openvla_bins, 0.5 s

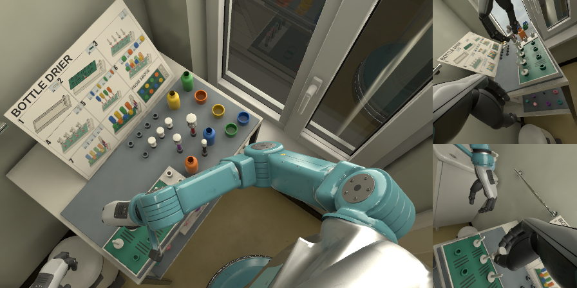R -209 185 873, -1 35 93, -99 -16 5, 16, tips 15 30 124, 21 62 125, 4 61 126. L -355 322 894, 0 36 93, -11 93 -36, 30, tips 15 -24 125, 21 -69 126, 4 -69 125. Base. Camera 1035, 1 -36 -93

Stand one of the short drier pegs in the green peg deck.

127 187 144 127 124 119 3 128 128 128 128 128 128 128 128 128 128 128 128 128 128 128 80 128 128 128 128 128 128 128 128 128 128 128 128
